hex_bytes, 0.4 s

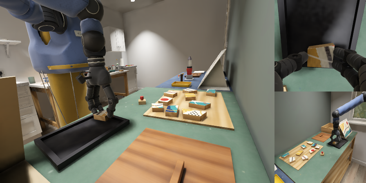R -149 190 468, -1 100 0, -80 -1 60, 52, tips 0 -38 176, 15 37 178, -15 37 178. Camera 242, -2 25 97, 100 7 0

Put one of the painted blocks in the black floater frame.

7DE7FA8A4800800800C12800800800800800800800800800
